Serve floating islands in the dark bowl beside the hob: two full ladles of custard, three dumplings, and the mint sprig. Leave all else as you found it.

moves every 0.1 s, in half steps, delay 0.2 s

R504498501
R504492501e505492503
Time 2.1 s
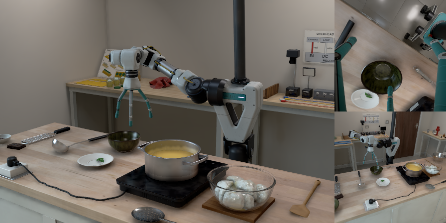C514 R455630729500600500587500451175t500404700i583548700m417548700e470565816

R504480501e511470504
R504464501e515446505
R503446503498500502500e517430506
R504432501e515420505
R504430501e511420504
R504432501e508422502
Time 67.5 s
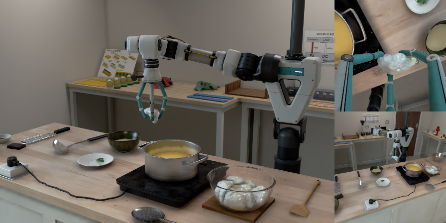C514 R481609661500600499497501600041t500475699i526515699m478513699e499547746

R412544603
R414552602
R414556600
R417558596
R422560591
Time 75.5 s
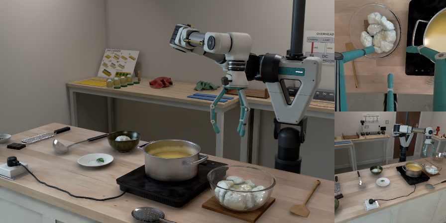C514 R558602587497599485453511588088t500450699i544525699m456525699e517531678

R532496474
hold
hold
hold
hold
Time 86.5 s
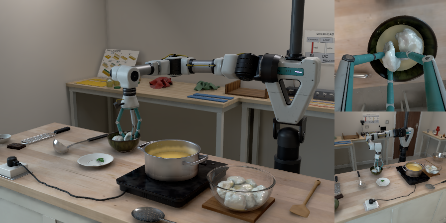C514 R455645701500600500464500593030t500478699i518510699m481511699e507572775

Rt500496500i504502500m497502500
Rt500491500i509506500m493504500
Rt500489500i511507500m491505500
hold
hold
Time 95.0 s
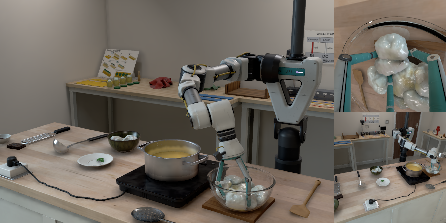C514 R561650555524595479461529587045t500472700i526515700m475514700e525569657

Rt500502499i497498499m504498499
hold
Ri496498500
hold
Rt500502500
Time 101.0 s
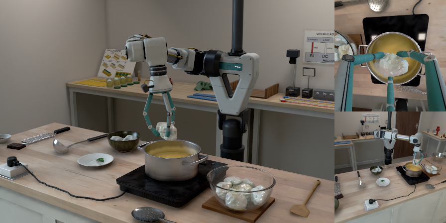C514 R497607600509599492459512590035t500477699i521512699m480512700e472541693

R447498627507518504500
R443500633507518504500
R443498635507518504500
R445498635507518504500e436490611
R445498635507520506500
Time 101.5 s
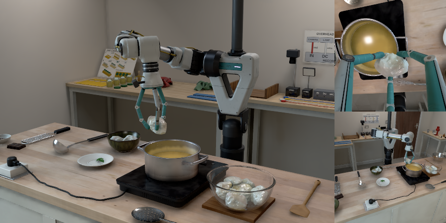C514 R487607622506600493469508595035t500477699i521512699m480512700e457538710

R445500633507520506500
R445502633507520504500
R443504633507518504500
R444510631507516504500
R444518631507514504500
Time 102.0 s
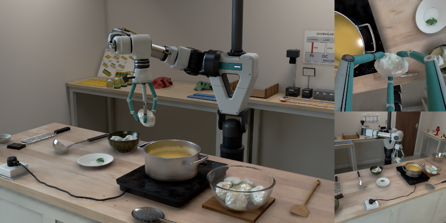C514 R475608649502600496482504598035t500477699i521512699m480512700e445537734

R447528627e472532625
R447536627506508501500
R449546626504504501500
R447552623
R448556622
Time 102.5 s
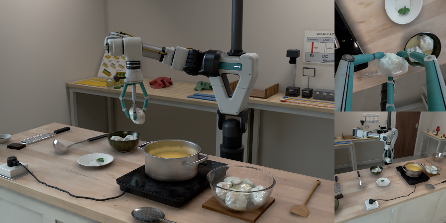C514 R463613675500600499490501599035t500477699i521512699m480512700e438542758

R450558620
R454560611
R459562599
R468564577
R477564558
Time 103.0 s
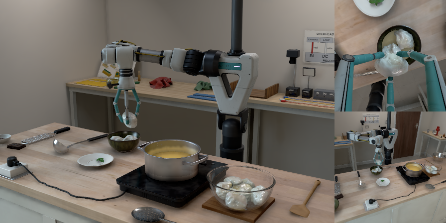C514 R452625699500600500490500600035t500477699i521512699m480512700e437555784

R487566538
R492566525
R496560516
R498550510
R501536506
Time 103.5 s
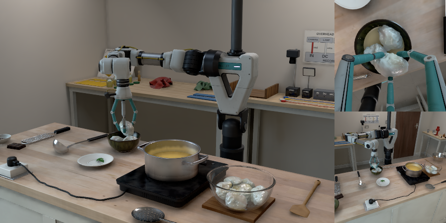C514 R447638709500600500490500600035t500477699i521512699m480512700e440563796

R501520504
R503510503
hold
hold
hold
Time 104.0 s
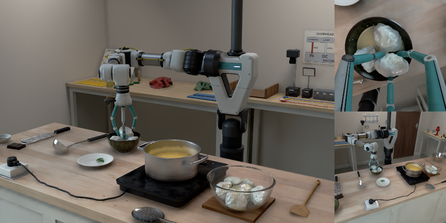C514 R447644710500600500490500600035t500477699i521512699m480512700e440565798

hold
hold
Rt500499500i500501500m500500499
Rt500494500i505503500m495502500
Rt500489500i509505500m491505500
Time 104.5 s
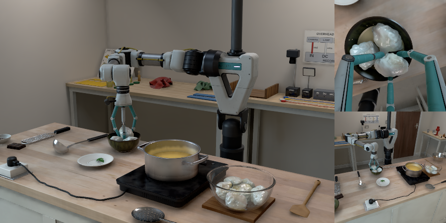C514 R447645710500600500490500600035t500477699i521512699m480512700e440565798

Rt500490500i508505500m491505500
Ri505503500
hold
hold
hold
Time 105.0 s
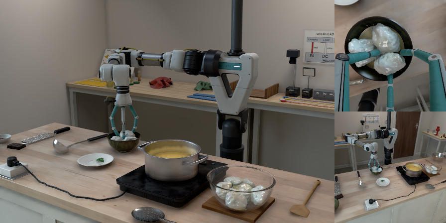C514 R447645710500600500490500600057t500465699i530518700m470518699e440565798

hold
R502492500
R502482500
R502464500
R504446501
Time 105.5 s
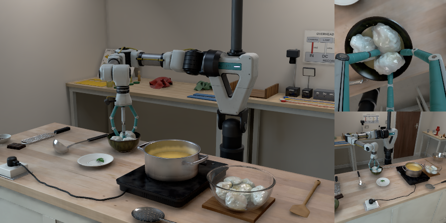C514 R447644710500600500490500600058t500465699i530518700m469518699e440565798

R504434501
R504432501
R504444501
R504460501
R502476500
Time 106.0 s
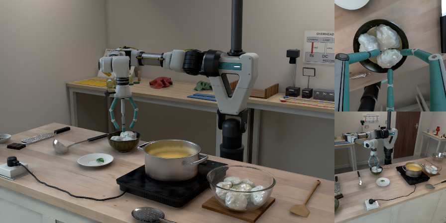C514 R447634710500600500490500600058t500465699i530518700m469518699e441564798

hold
hold
hold
hold
Rt500496501i503502501m497501501
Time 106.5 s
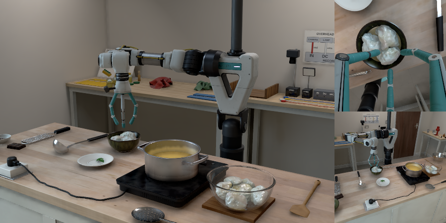C514 R447630710500600500490500600058t500465699i530518700m469518699e441563798

Rt500482504i516509504m485509504
Rt500467504i534519504m467519504
Rt500452500i539522500m461522500
Rt500464497i536521496m463521496
Rt500474496
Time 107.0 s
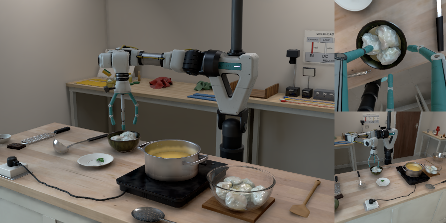C514 R447630710500600500490500600113t500438704i555532704m445532704e441563798

hold
Rt500495499
hold
R503498497t500506500i496497500m505497500
R500498492t500511500i491494500m510495500
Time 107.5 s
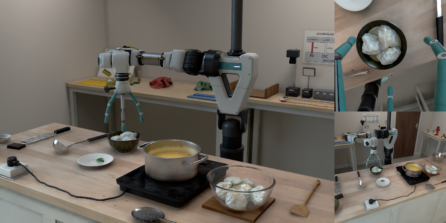C514 R447630710500600500490500600175t500404700i583548700m416548700e441563798

R493498476t500511500i491495500m510495500
R485498456t500511499i491495499m509495499e491476465
R476498433t500511500i491495500m509495500
R466496416t500512500i491495500m509494500
R462498405t500513500i490494500m510494500
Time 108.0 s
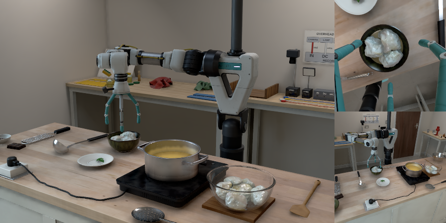C514 R445630706500600500490500600149t500419699i571541700m430541700e440562795

R460500403t500512500i491495500m510494500
R464504406500498500500t500512500i491495500m510494500
R466510412500496498500t500512500i490495500m510494500
R471518420503494497500t500512500i490495500m510494500e496484417
R473528428503492495500t500512500i490494500m510494500
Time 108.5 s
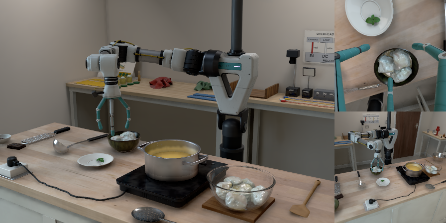C514 R437631687501600501490499599113t500440700i556532700m445531700e436555777

R476534435506492493500t500512500i490494500m510494500
R476540441506490491500t500512489i490494499m510494498
R478542444506490491500t500512479i490494493m511494488
R479544446506488491500t500512470i490494482m510494478
R482540451506490491500t500504487i490494473m510494472
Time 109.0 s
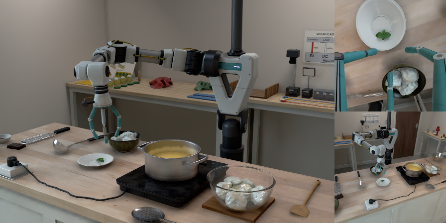C514 R432637674506600506484495599073t500461693i540523699m462522698e436553759

R485534458506492493500t500504490i492495476m503499487
R489524467503494495500i497498487m502499490
R495514478503496497500t500502498i500500503m501500500
R498506489t500503498i497499503m505497496
R501502496500498500500t500499500i500500499m499500500
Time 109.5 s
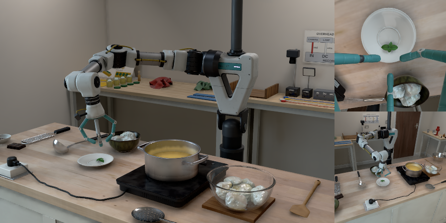C514 R428645665511599511478492597047t500471668i526515669m474515670e437556745

Rt500502498i496498494m502499498
Rt500499500i501501496m498501499
hold
R504496501m499501499
Rt500499500i501500500
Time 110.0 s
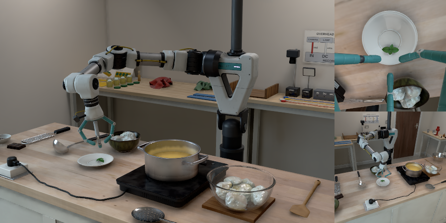C514 R428646664512599511477492597044t500472668i524514668m475514668e438557742

hold
hold
R502496502
hold
hold
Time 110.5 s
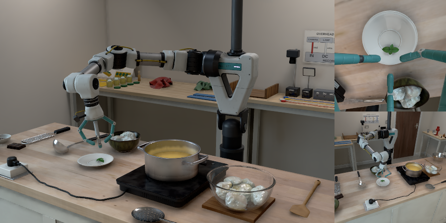C514 R428646664512599511477492597046t500471668i525515668m475515667e438557742

R504504501
R504514501
R506538501500502500500
R503560503500504500500
R503572503
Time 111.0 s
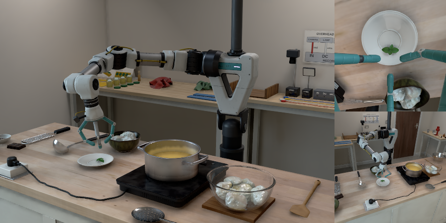C514 R428647664512599511477492597046t500471668i525515668m475515667e438558742

R503570503
R504558501500502500500e503522488
R504544501e503516488
R504526501e502512492
R504514501
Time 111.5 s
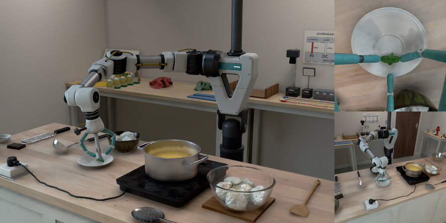C514 R428660664512599511479492597046t500471668i525515668m475515667e438563741

hold
R502502500497500503500t500503500i497498500m502498500
R497502497492500510500t500505500i495497500m504497500
R492502492486500517500t500505500
R487502487483500519500t500501500i499499499m501500500
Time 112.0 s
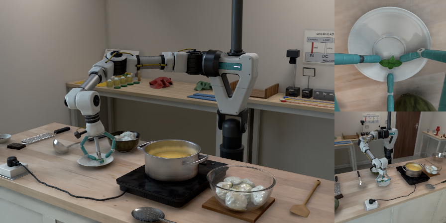C514 R428663664512599510479492597043t500472667i524514668m476514667e438564740

R487500485486500517500t500501500i499499499m501500500
R487500483489500512500
R491500486
R494498490495500505500i499500500
Rm501499500
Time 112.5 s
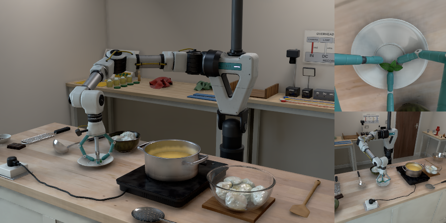C514 R425664661501600501479499598034t500477667i520511667m479512666e437563744

Ri500500501m501500501
hold
Rt500500501
hold
hold
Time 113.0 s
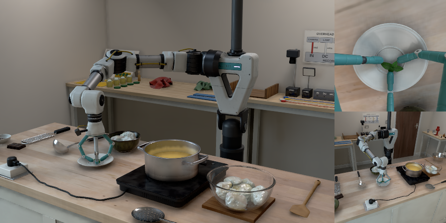C514 R424664660500600500479500598034t500477667i520511668m480512667e437563744

hold
R502500500
hold
Rt500499500
R502500502
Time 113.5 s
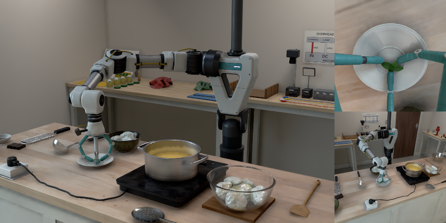C514 R424664659500600500479500598034t500477668i520511668m480512668e437563744

hold
hold
Rm500499500
R502500502502504500500t500495501i503502500m496502500
R503500505502514498500t500493501i504503500
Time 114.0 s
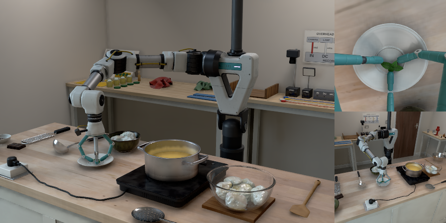C514 R424664660500600500479500598034t500477667i520511668m480512668e437563744

R505500507502526498500t500492501m496502500
R506500510502536498500
R506500512503540497500t500496501
R504500509503530495500i501500500
R503502507504518493500
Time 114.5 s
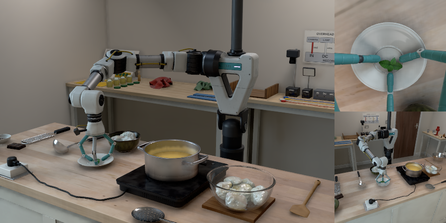C514 R424664660501600500493500600044t500470667i524514668m477513667e437563744

Rt500499501m498502500
R503504505
R503504505502502498500m499501500
Rt500500501i498500500m501499500
Rt500504499i495498498m505497498
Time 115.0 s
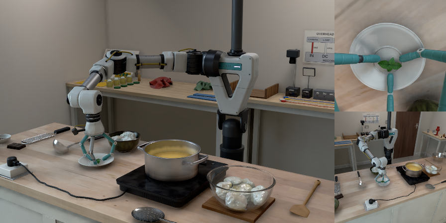C514 R424664661504600501503499600045t500470667i525514667m475515667e437563744

Ri495497498m506497498
Rt500504498i496497498m505497498
Rt500503499i497498499m503498499
Rt500503500i497499500m502498500
Ri497499500m502499500
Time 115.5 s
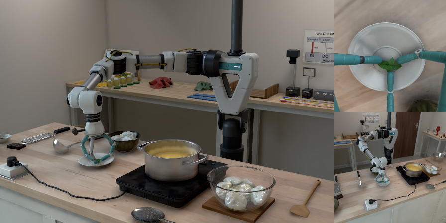C514 R424664661504600502504498600034t500474665i520511665m481511665e437564744

Rt500502500m502499500
Rt500503500i497498500m503499500
hold
Rm503498499
R503500503t500503500i497498500
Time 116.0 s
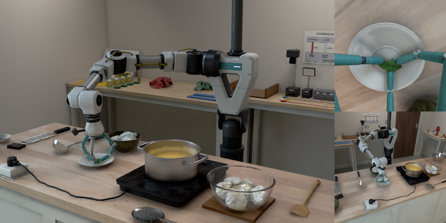C514 R424664661504600502504498600029t500477665i517510665m483510666e437564744

R503498503i497499500m503497499
R503496503
hold
R503494503t500503499i497500500m504497498
hold
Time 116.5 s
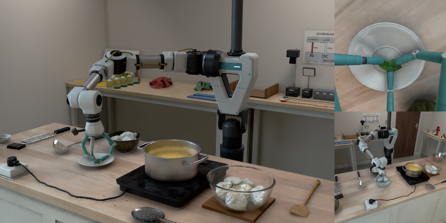C514 R424664661504600502504498600027t500478666i516508665m483510666e437564744

R502492500
Rt500502500i499500500m503499500
R502492500m502499500
R504490501i499499500m502499500
R504484501m501499500
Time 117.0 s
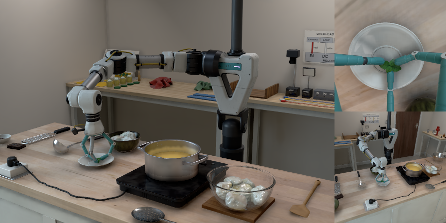C514 R424663662504600502504498600024t500480666i514509666m485509666e437563744

R504476501
R504468501t500498502i501501502m499500502
R504456501t500503502i500500502m500499502
R504446501
R504448501t500501500m501500500
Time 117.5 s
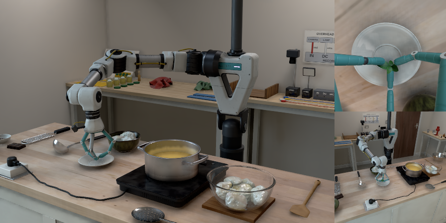C514 R424660662504600502504498600023t500480667i514508667m486508667e437562745

R504458501t500502498i496498498m504498498
R504474501t500501500i499500500m501500500
Re504490493
R502492500i502501501
hold
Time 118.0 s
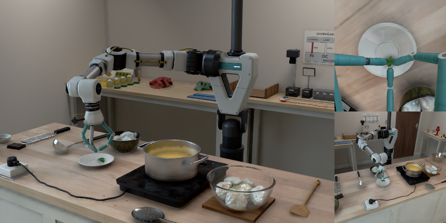C514 R424652662504600502504498600016t500484667i512507667m488507667e437559746

hold
hold
R504496501t500498500i503501500m497502500
R508496502500498498500t500492500i507504500m492505500
R509496504503496495500t500487500i512507500m488507500
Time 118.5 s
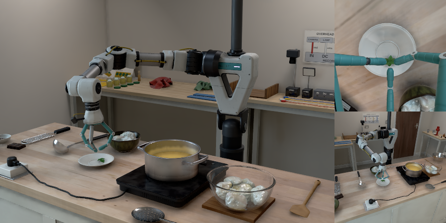C514 R424652662504600502504498600018t500484668i513508667m487507667e437558746

R513496505504494493500
R513496505506492491500
R513496505506492491500
R515496505506492491500
R513496505506492491500
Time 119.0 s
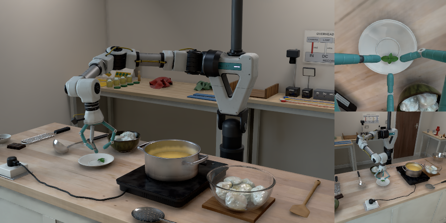C514 R426651662508600505500495600046t500471668i526515668m475515668e437559745

R515494505506492491500
R514494503504494493500
R512496503503494495500
R509498504503496497500
hold
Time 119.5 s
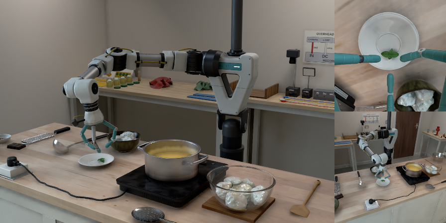C514 R428651663514599509495492600046t500471668i526515668m475515668e437560743

hold
hold
hold
hold
R504496501
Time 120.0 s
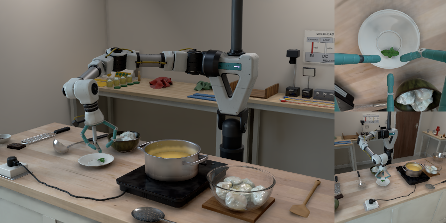C514 R429651664515598510493491599046t500471668i526515668m475515668e438560742

R504496499
hold
hold
hold
hold
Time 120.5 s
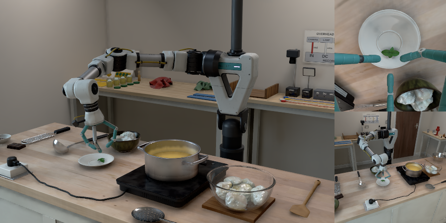C514 R429651663515598510493491599046t500471668i526515668m475515668e438560742

R503504503500502500500
R503512503
R505530503500506498500
R506544501500508498500
R506550501
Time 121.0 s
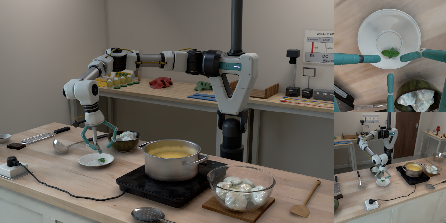C514 R429652664515598510494491599046t500471668i526515668m475515668e438560742

R504548501
R504538501500502500500
R503528503
hold
R502506500500500502500t500503500i498498500m502498500
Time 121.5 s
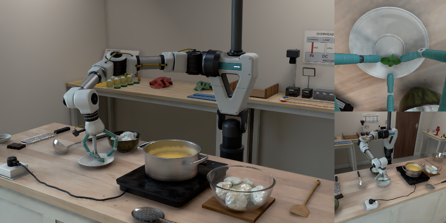C514 R430662664517598510497490599046t500471668i526515668m475515668e438565741

R500502498497500505500t500505500i496497500m504497500
R497502497493500511500i496497500m504497500
R491502494490500516500t500501500i499500500m501500500
R486500491487500522500t500501500i499500499m501500499
R483500486487500522500
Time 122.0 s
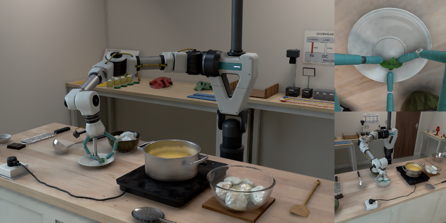C514 R429663663514599508498492600036t500476667i522512668m479512667e438565741

R483500484490500518500
R485500486493500513500
R488498489496500509500
R494498492i499500500
hold
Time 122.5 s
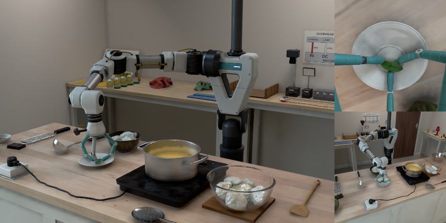C514 R425664660502600501498499600035t500477667i522512667m479512667e437564744

hold
R502498500
hold
Rm501499501
hold
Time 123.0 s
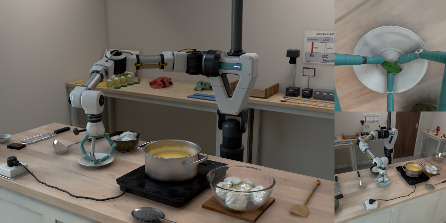C514 R424664659500600500498500600035t500477667i521512667m479512667e437563743

Rt500498501i501500501m500500501
R502496500t500496501i503501501m497502500
Rt500494501i504502501m495503500
Rt500494501
Rt500496501
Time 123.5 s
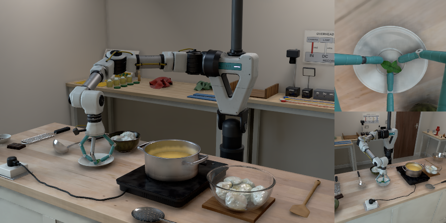C514 R424664659500600500498500600038t500475667i523513667m478513667e437563743

R504496501500502500500t500497501
R503496503500506500500
R505496503500512500500
R505496503500522498500
R507496506500532498500
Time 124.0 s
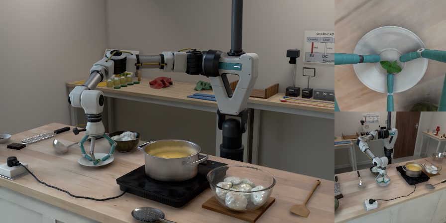C514 R424664659500600500500500600046t500470668i525514668m475514668e437563743

R509496506501538496500e500496500
R508496508500540498500t500501500
R508496508500536498500
R507496506500532498500
R505496503500522498500
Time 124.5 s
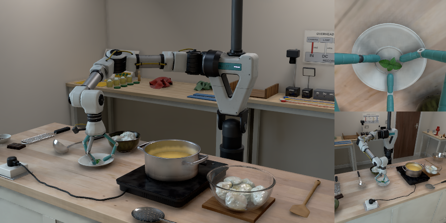C514 R425663660502600500522499598046t500470668i525514668m475514668e437562744

R503496503
hold
hold
hold
R502498498500504498500
